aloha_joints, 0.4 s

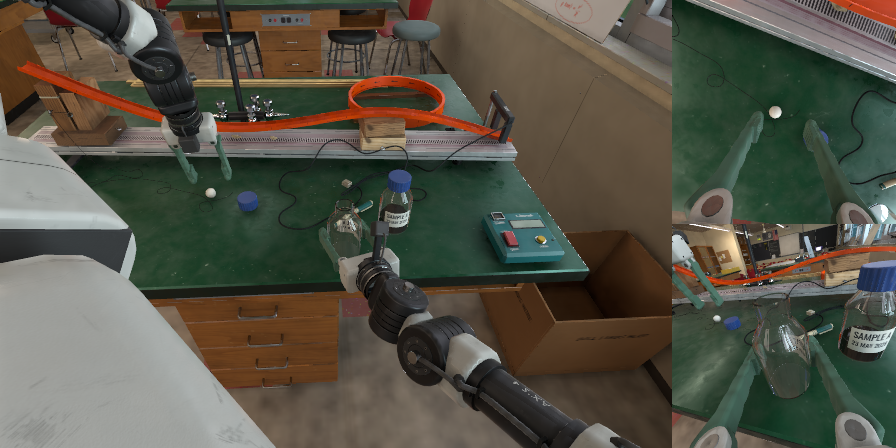R joints 80 -18 -102 55 11 -16 -113, 563 396 54, 47 85 -25, 87 -48 0, 66. L joints -13 125 -13 90 -28 15 -15, 479 744 81, 17 16 -97, 76 -65 3, 64. Torso joints 495. Camera 161 55 586, 54 48 -69, 67 -74 0
[-0.225, 2.184, -0.235, 1.570, -0.494, 0.260, -0.263, 0.52, 1.396, -0.315, -1.772, 0.966, 0.188, -0.283, -1.979, 0.53, 0.495]

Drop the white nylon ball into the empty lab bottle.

[-0.193, 2.187, -0.315, 1.589, -0.422, 0.219, -0.388, 0.52, 1.396, -0.316, -1.773, 0.964, 0.189, -0.283, -1.980, 0.46, 0.495]
